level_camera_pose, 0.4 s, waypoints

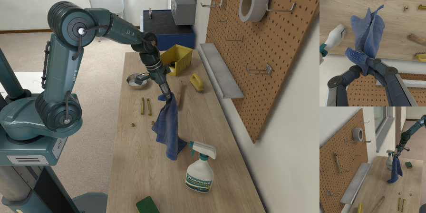R 24 506 645, 34 94 5, -22 3 97, 0, tips 0 -21 121, 10 -8 120, -10 -7 120. Camera 851, -1 67 75, 100 1 0
R506627411534594505478503597000t500500500i500500500m500500500

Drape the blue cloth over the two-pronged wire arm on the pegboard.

R513605415554584505490501600000t500520492i500488492m500488492
